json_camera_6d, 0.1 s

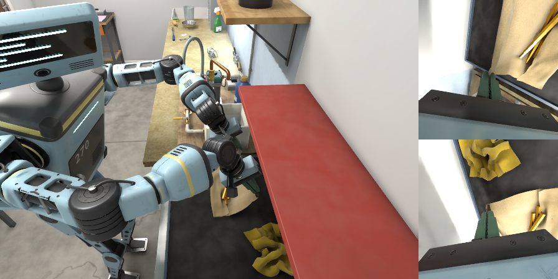R 143 155 759, 56 59 58, -82 47 32, 2. L 113 30 924, 56 60 57, -82 46 33, 2. Base. Camera 746, 0 -74 -67
{"right": {"position": [0.143, 0.155, 0.759], "rotation": [0.080, 0.658, -0.749, -0.822, 0.469, 0.324], "gripper": 0.002}, "left": {"position": [0.113, 0.030, 0.924], "rotation": [0.070, 0.658, -0.750, -0.825, 0.461, 0.328], "gripper": 0.002}, "base": [0.000, 0.000, 0.000]}

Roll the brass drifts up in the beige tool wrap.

{"right": {"position": [0.159, 0.164, 0.768], "rotation": [0.080, 0.656, -0.750, -0.801, 0.490, 0.344], "gripper": 0.000}, "left": {"position": [0.126, 0.036, 0.930], "rotation": [0.069, 0.657, -0.750, -0.799, 0.487, 0.353], "gripper": 0.000}, "base": [0.000, 0.000, 0.000]}
